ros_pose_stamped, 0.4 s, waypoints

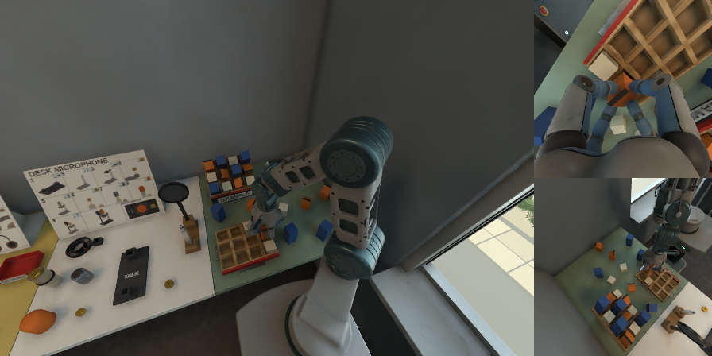R 402 37 95, 5 0 -100, 100 6 5, 28, tips 0 -24 156, 27 0 157, 0 22 155, -27 0 157. Base. Camera 18 141 781, 67 -19 -72, -27 -96 0
pose: {position: {x: 0.4017, y: 0.0370, z: 0.0951}, orientation: {x: 0.686, y: 0.727, z: 0.018, w: 0.020}}
gripper: {position: 0.0279}
thumb: {thumb_x: 0.0000, thumb_y: -0.0244, thumb_z: 0.1560}
index: {index_x: 0.0274, index_y: 0.0000, index_z: 0.1566}
middle: {middle_x: 0.0000, middle_y: 0.0224, middle_z: 0.1554}
ring: {ring_x: -0.0267, ring_y: 0.0000, ring_z: 0.1566}
base: {forward: 0.0000, left: 0.0000, turn_left: 0.000}

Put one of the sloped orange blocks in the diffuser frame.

pose: {position: {x: 0.4030, y: 0.0368, z: 0.0854}, orientation: {x: 0.689, y: 0.724, z: 0.022, w: 0.018}}
gripper: {position: 0.0133}
thumb: {thumb_x: 0.0000, thumb_y: -0.0198, thumb_z: 0.1539}
index: {index_x: 0.0145, index_y: -0.0020, index_z: 0.1507}
middle: {middle_x: 0.0000, middle_y: 0.0179, middle_z: 0.1534}
ring: {ring_x: -0.0147, ring_y: -0.0020, ring_z: 0.1516}
